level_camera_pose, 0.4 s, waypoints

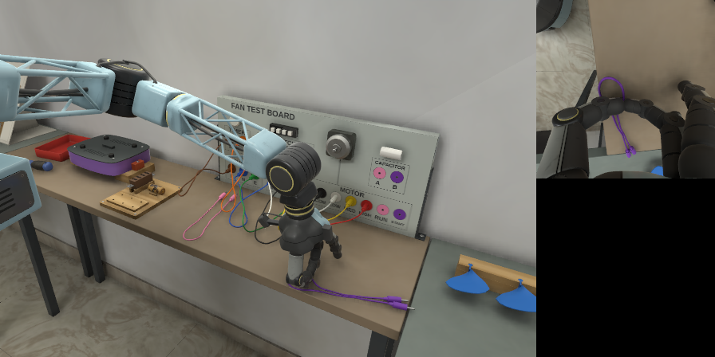R 106 585 674, 18 98 4, 49 -13 86, 0, tips 0 -13 159, 30 94 176, 0 5 162, -30 94 176. Camera 601, 1 45 89, 100 -2 0
R527646418518598504549487586000t500500500i500500500m500500500r500500500

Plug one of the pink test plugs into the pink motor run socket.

R528647420519598507549484586000t500510494i500499501m500483488r500499500
